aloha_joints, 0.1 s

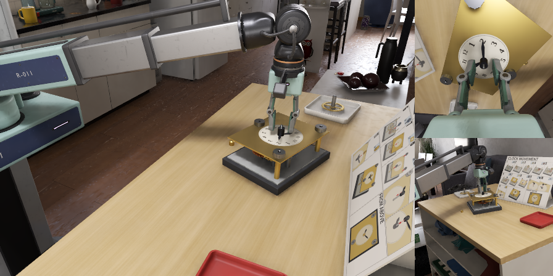R joints -20 101 165 171 0 -101 97, 784 268 111, 0 0 -100, -98 -22 0, 32. Torso joints 558. Base. Camera 996 -444 489, -44 75 -50, 87 50 -1
[-0.349, 1.762, 0.165, 0.171, 0.003, -1.763, 1.700, 0.33, 0.558, 0.000, 0.000, 0.000]

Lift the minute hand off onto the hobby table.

[-0.349, 1.758, 0.164, 0.171, 0.003, -1.759, 1.700, 0.33, 0.558, 0.000, 0.000, 0.000]
